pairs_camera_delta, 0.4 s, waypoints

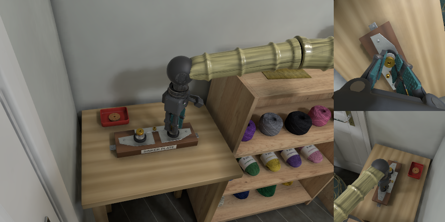R 25 51 867, -7 74 67, -49 55 -67, 24. Base. Camera 1512, 7 -75 -66

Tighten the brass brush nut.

position x=-1 y=+1 z=+0 rotation rx=-0.4 ry=+2.6 rz=+2.4 grip=-10 | base forward=+0 left=+0 turn_left=+0.0
